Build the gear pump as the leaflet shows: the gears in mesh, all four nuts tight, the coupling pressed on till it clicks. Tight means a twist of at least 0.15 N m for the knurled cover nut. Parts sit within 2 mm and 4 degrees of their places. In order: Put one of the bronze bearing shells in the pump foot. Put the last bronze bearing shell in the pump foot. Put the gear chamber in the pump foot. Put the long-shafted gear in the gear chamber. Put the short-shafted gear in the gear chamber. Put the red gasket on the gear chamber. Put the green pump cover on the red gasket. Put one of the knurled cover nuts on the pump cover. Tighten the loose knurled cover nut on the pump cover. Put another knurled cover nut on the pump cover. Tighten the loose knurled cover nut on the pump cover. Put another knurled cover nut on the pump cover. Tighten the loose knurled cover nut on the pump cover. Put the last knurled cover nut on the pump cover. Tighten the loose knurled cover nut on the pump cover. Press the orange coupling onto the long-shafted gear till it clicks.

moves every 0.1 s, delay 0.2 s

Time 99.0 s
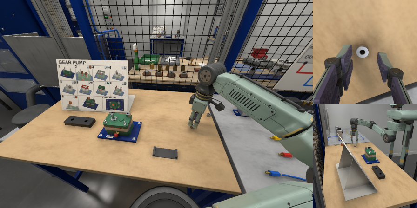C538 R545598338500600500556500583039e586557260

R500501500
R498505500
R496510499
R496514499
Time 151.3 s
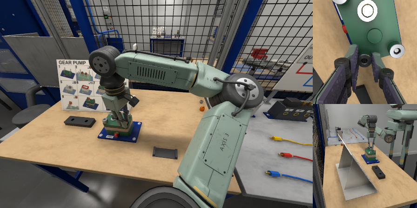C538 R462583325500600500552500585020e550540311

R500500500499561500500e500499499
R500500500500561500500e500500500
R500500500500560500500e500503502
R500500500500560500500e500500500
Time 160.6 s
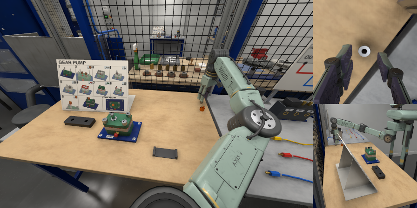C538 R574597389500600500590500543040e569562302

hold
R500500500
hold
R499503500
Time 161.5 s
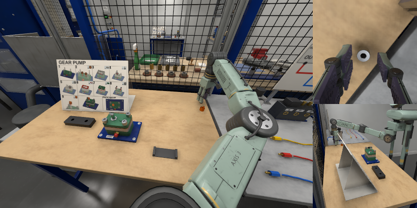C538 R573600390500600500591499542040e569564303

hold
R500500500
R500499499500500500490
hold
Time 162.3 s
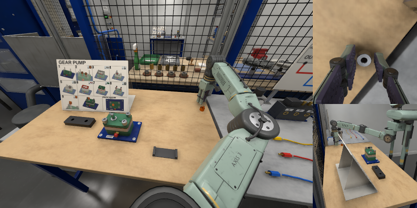C538 R573604390500600500591500542030e570565302

R500500500500500500470
hold
hold
hold
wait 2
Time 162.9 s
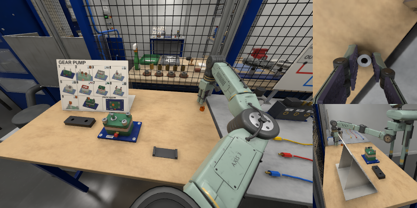C538 R573604390500600500591500542020e570565302

hold
hold
R500494500
R499481500
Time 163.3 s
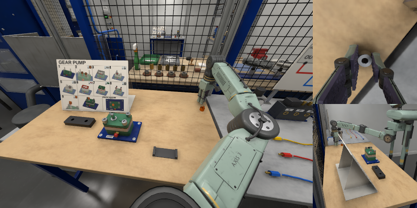C538 R573604390500600500591500542020e570565302

R490473497503498499500
R472474491509495498500
R456480484514493496500e524497466
R449486481516492495500e523500465
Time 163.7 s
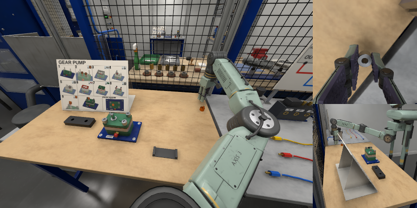C538 R572598389501600502590499543019e569562302

R446489481516491495500e518501470
R445490481515491495500e513502477
R446490481513491496500e507500486
R446490481510491497500e503498493
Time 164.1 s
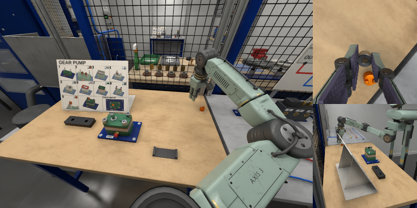C538 R552591383507597524584481550019e578562288

R446490481507491498500e499495500
R445490480504491499500e495492507
R445490480501491501500e491491513
R445490480499491502500e489491516
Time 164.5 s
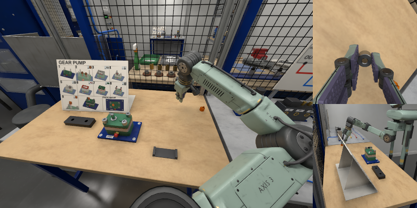C538 R530587374509591540576468556019e580561284

R445491481499491502500e486491520
R445490480499491502500e485491521
R445490480498490502500e482488522
R447490480497490502500e479487523
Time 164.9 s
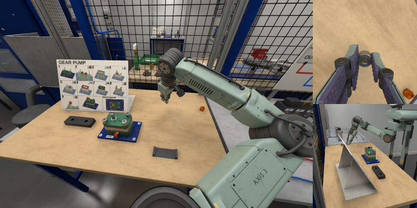C538 R508583366503591542569468565019e575557290

R445490480495491501500e474484526
R446491480493492499500e468482529
R445491479491491498500e461480531
R446490479488491497500e456480531
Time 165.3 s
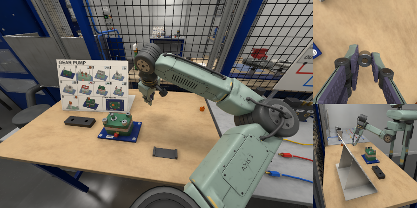C538 R486579357496592538560472575019e567551300

R447490479486491497500e452482530
R447491479485491496500e448485529
R448492479485492496500e446488526
R453493481486493497500e450492521
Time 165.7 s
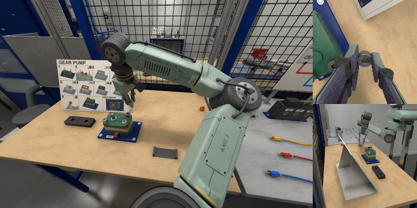C538 R463575349496598522549483585019e549543313

R463498485489494498500e461498516
R478510491494496499500e480504510
R492516497
hold
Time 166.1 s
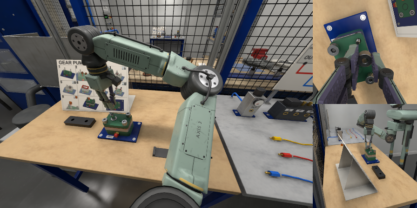C538 R444572341500600502539498592019e528539322

R500502500500500501500
hold
hold
R500501501
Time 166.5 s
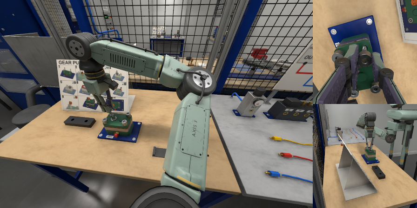C538 R442576340500600500538500592019e527541323

R500502501
R499503501
R499504500
R499504500
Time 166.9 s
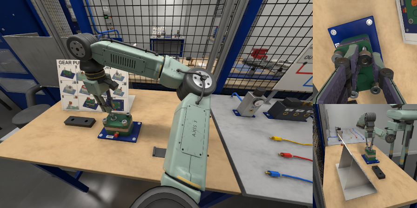C538 R442577340500600500538500592019e527541323

R500505500
R500505500
R500505500
R500505500
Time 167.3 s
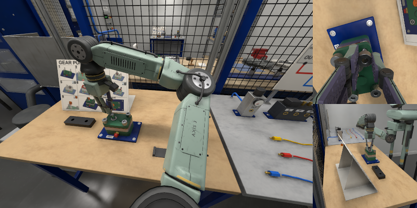C538 R442579340500600500538500592019e527542324

R500506501
R500505500
R501505500
R501505500
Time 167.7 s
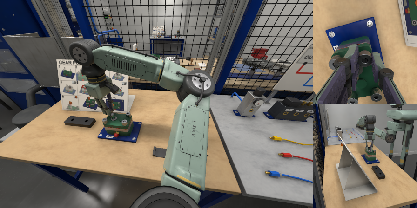C538 R441581340500600500538500592019e527543324

hold
hold
R501501500500524500507e502489494
R501501500500548500500e503488493
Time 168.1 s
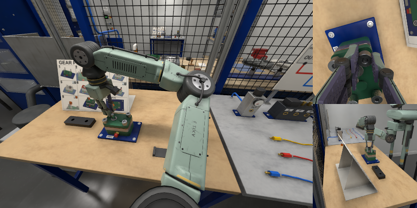C538 R441582340500600500538500593019e528544325

R501501500500560500500e501491495
R501501500499562500500e500500500
R501501499499563500500e501498499
R501501499500562500500e501501500
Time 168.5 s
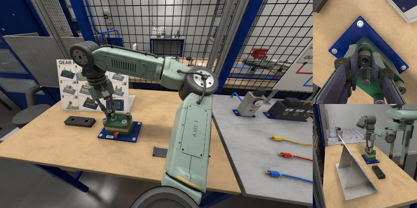C538 R441582340500600501586500552020e528541323

R501501499500562500500e500500500
R501501499499563500500e499500500
R501501499499563500500e500501500
R501501499499563500500
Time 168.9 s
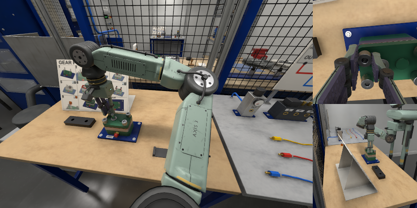C538 R441582340500600501595500468020e528541323

R501501499499563500500e501489494
R500501499500557500500e500495498
R500501499500537499500
R501501499499512500515
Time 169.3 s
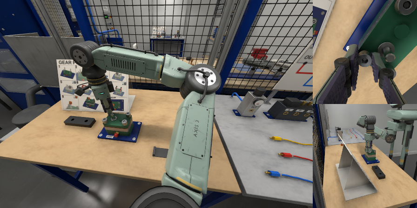C538 R441582340499600500536501407020e528538321

R501501499499479500506
R501501500500454500500
R500500500500442500500
R500500500500439500500e495523512
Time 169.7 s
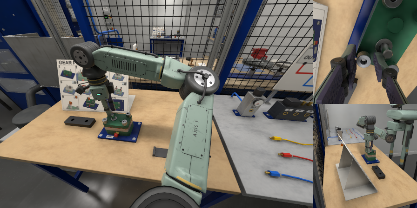C538 R441582340500600500535500406026e528540322

R500500500500439499500e496514507
R500500501501439499500e498504502
R500500501500438500500e499502501
R500500500500438500500e500502501
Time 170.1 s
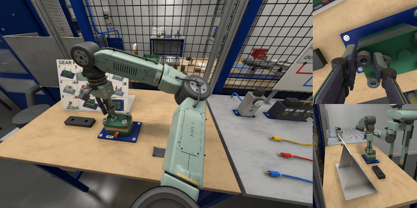C538 R442582340500600500594500465026e527548327

R500500500500438500500e501498499
R500500500500438500500e500500500
R500500501500438500500e500498499
R500501501500443500491e499502501
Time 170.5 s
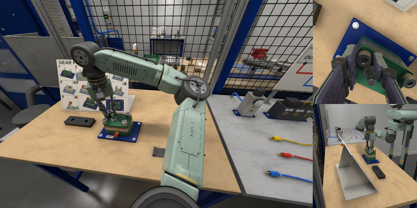C538 R442582340500600500587500550026e527549327

R500500500500461500500
R500500499500486500500
R500500499501520500500e502489495
R500500500501546500500
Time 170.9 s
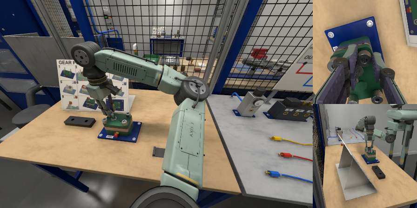C538 R442582340500600500537501593020e526550327

R500500500500558500500e505477488
R501500500499561500500
R500500499500563500500e502488494
R500500499500563500500e501495497
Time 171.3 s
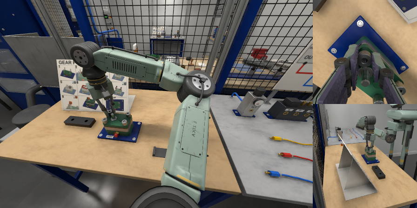C538 R442582340500600500585500553020e528544324

R500500500500562500500e500498499
R500500500499562500500e500501500
R500500500500563500500e501498499
R500500499500562500500e500501501
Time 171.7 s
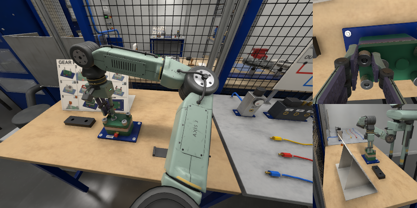C538 R441582340500600500595500468020e528540322

R500500499500561500500
R500500499500559500500
R501500499500538500500
hold
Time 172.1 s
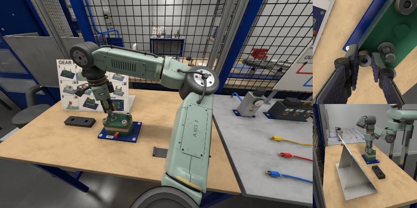C538 R441583340500600500536500407020e528540322

hold
hold
R500500500500500500500
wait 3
R501500500500475499506
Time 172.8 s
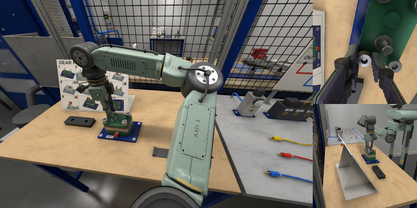C538 R441583340499600501513501401020e529536320

R501500500500451499500
R501500500500439500500e497524513
R500500500500440500500
R500500500500439500500
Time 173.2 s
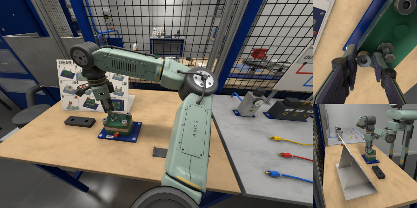C538 R441583340500600500554500416026e528541323

R500501500500439499500e496513507
R500501501500439499500e498503502
R500499500500440500500e500497499
R500500501500439500500e500500500
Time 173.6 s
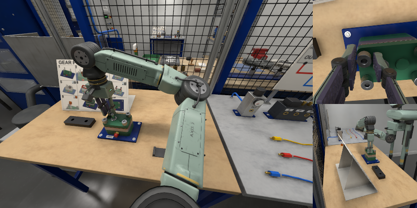C538 R442583340500600500599500487026e527549327

R500500501500438500500e501498499
R500500500500439500500e499502501
R500500500500442500491e501498499
R500500500500461500500e502494497
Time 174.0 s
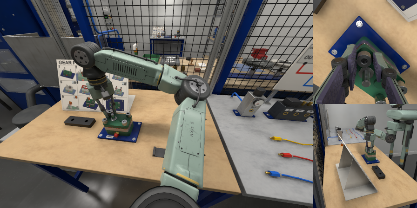C538 R442583340500600500574500567026e527549327

R500500500501487500500
R501500499500519500500
R501500499500546500500e504483491
R501500499500560500500
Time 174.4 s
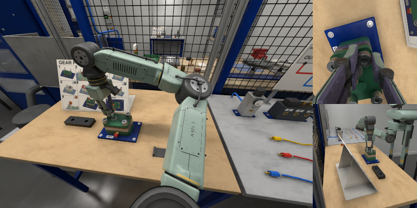C538 R442583340500600500540500592020e527547326

R500500499500563500500e502487493
R500500499500563500500e501492496
R500500499499562500500e500498499
R500500499499562500500e500500500
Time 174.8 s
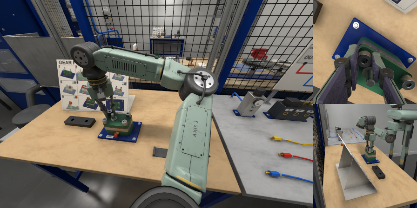C538 R442583340500600500594500533020e528541323

R500500499500561500500e500500500
R500500499500562500500e500501501
R500500499500563500500
R500500499499563500500e501489494
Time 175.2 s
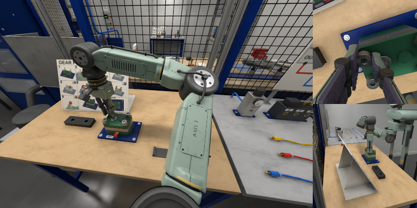C538 R441583340500600501586500449020e528540322

R500500499500558500500e500496497
R500500499500538500500
R500500499500510500514
R501500500499478500506
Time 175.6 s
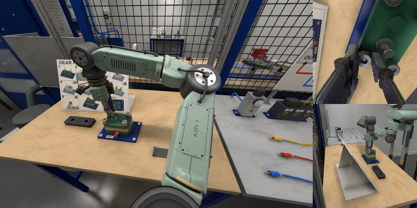C538 R441583340500600501519501402020e528538321

R500500500500453500500
R500500501500441500500
R500500500500440499500e494522512
R501500500500438499500e497513507
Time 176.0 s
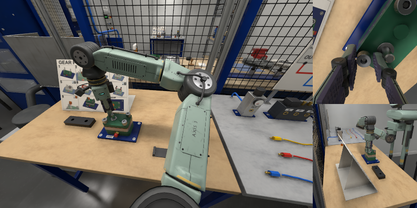C538 R441583340500600500554500416026e528542324

R501500501500438500500e499504502
R501500501500439500500e500501500
R500500501500438500500e499502501
R499500500500438500500e499501501
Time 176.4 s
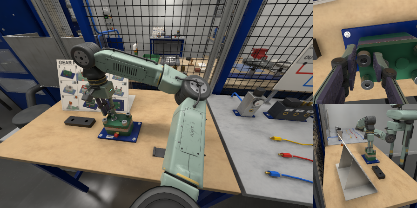C538 R442583340500600500599500486026e527549327

R500500500500438500500e500500500
R500500500500439500500e501496498
R500500501500442500491e500499500
R500500500501462500500
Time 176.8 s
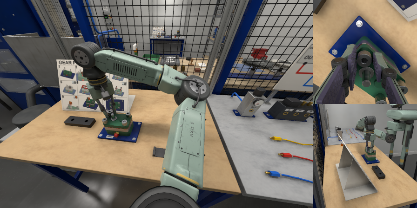C538 R442583340500600500573500568026e527549327

R500501500500487500500
R501501500500520500500
R501501499500546500500e504482491
R501501499500560500500
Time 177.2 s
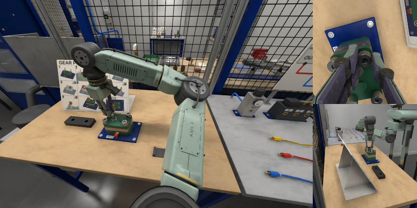C538 R441583340500600500540500592020e527550327

R501501499500563499500e504474486
R501501499499563499500e501487493
R501501499499563500500e501494497
R501501499500563500500e500499500
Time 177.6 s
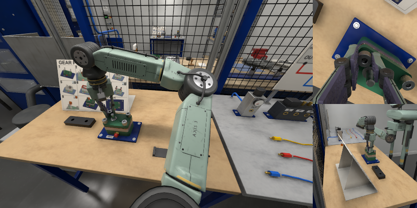C538 R441583340500600501594500533020e528542323

R501501499500563500500e500500500
R500501499500562500500e500499499
R500501499499563500500e498501501
R500501499499563500500
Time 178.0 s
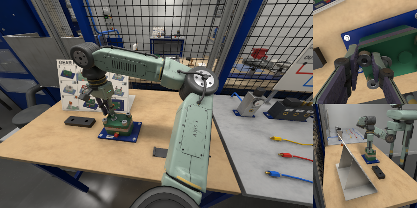C538 R441583340500600501586501449020e528540322

R500501499499558500500
R500501499500538500500
R500501499500517499500
hold
